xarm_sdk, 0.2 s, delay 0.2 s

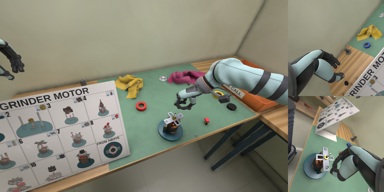R 480 -204 130, -10 0 -100, 34 94 -4, 0, tips 15 34 90, 16 41 91, 6 38 52. L 483 307 327, 0 0 -100, -99 -12 0, 23, tips 13 -22 104, 20 -57 105, 5 -57 106. Base. Camera 175 -9 507, 72 -8 -69, -10 -100 2
right.set_servo_cartesian([479.8, -204.3, 129.5, -177.9, -5.2, 160.0])
right.set_gripper_position(0)
right.move_thumb(15.1, 33.6, 90.1)
right.move_index(16.3, 41.5, 90.8)
right.move_middle(5.8, 37.9, 52.2)
left.set_servo_cartesian([483.3, 306.6, 327.2, -180.0, 0.1, -83.1])
left.set_gripper_position(239)
left.move_thumb(12.8, -21.7, 104.1)
left.move_index(20.1, -57.0, 105.1)
left.move_middle(4.9, -57.0, 105.6)
base.move(0.0, 0.0, 0.0)

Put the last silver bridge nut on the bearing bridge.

right.set_servo_cartesian([466.9, -224.6, 125.1, -178.7, -3.7, 168.6])
right.set_gripper_position(149)
right.move_thumb(14.3, 20.7, 90.9)
right.move_index(15.4, 58.2, 91.5)
right.move_middle(4.8, 37.7, 60.5)
left.set_servo_cartesian([483.7, 306.7, 327.0, -180.0, 0.1, -83.1])
left.move_index(20.0, -56.9, 105.0)
left.move_middle(4.9, -57.1, 105.5)
base.move(0.0, -0.1, 0.0)
